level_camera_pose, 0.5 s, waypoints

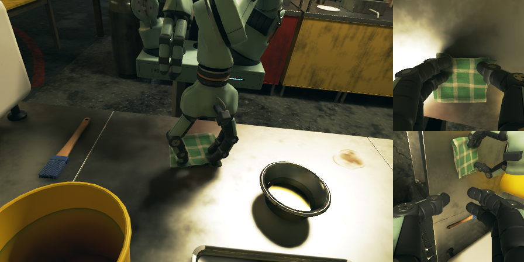R -36 262 597, -5 82 -57, -7 -57 -82, 30, tips 0 -27 177, 15 25 178, -15 26 178. L 48 386 433, 0 100 -3, -95 -1 -32, 48, tips 0 45 176, 15 -22 178, -15 -30 178. Camera 1210, 5 60 80, 100 -9 0
R491566399495582443493443418030t500500500i500500500m500500500 L512596358500600497405499468048t500500500i500500500m500500500

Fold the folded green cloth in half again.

Rt500500499i500501500m500499500 L512597359494600496406494468049t500501500i500504500m500498501
